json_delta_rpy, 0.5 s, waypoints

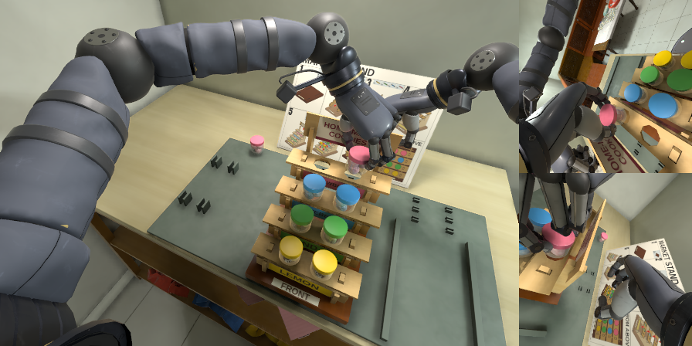R 661 -60 1000, 0 0 -100, 26 97 0, 26, tips 16 19 107, 16 75 108, 6 43 74, -10 40 66, -21 39 60. L 546 -14 1039, 26 -16 -95, 55 84 1, 39, tips 15 -19 124, 24 -73 125, 6 -73 125, -10 -43 56, -22 -42 51. Base. Head 22 46. Camera 125 30 1373, 64 26 -72, 38 -93 0

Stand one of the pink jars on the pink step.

{"right": {"position": {"x": -0.1, "y": 0.9, "z": -0.5}, "rotation": {"roll": -0.2, "pitch": -0.2, "yaw": 0.0}, "thumb": {"thumb_x": 0.0, "thumb_y": 0.1, "thumb_z": 0.0}, "index": {"index_x": -0.4, "index_y": -0.3, "index_z": -0.1}, "middle": {"middle_x": 0.0, "middle_y": 0.0, "middle_z": 0.1}, "ring": {"ring_x": 0.0, "ring_y": -0.1, "ring_z": 0.0}, "little": {"little_x": 0.2, "little_y": 0.0, "little_z": 0.3}}, "left": {"position": {"x": 1.9, "y": 0.8, "z": -6.0}, "rotation": {"roll": 0.7, "pitch": 0.9, "yaw": 0.0}, "grip": 0.26, "thumb": {"thumb_x": 1.2, "thumb_y": -9.9, "thumb_z": -1.1}, "index": {"index_x": -0.5, "index_y": 4.6, "index_z": -0.8}, "middle": {"middle_x": 0.0, "middle_y": 4.3, "middle_z": -0.5}, "ring": {"ring_x": -0.1, "ring_y": -0.2, "ring_z": -0.1}, "little": {"little_x": 0.4, "little_y": 0.0, "little_z": -0.1}}, "base": {"forward": 0.1, "left": 0.0, "turn_left": 0.0}}
